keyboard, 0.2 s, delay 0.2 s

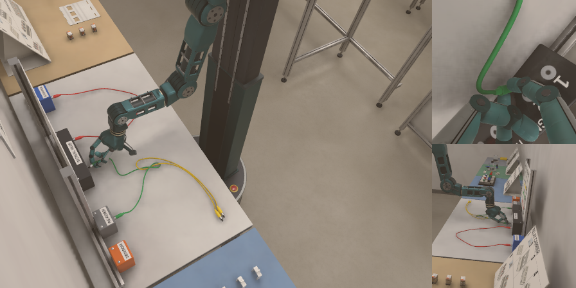R -333 1374 776, -56 66 -51, -48 -75 -44, 20, tips 0 29 104, 11 7 154, -11 6 154. Base. Camera 2256, 8 84 54, 100 -10 0

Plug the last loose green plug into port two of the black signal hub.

> a1 r6 s4 e3 x15
